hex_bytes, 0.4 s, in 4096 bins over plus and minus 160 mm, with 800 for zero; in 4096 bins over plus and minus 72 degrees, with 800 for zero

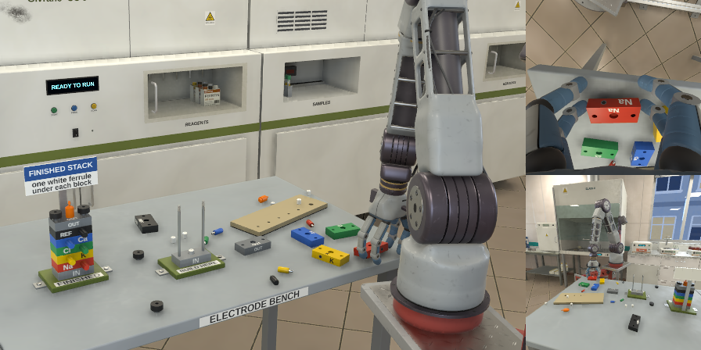R 295 677 1488, -5 100 5, -74 0 -67, 64, tips 18 -41 146, 18 39 146, -18 44 147, -18 -44 147. Base. Camera 699, 1 32 95, 100 -3 0

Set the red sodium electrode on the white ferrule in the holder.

5D7B6F6248088028317C780080080080080D8008007CF804800828803800800800
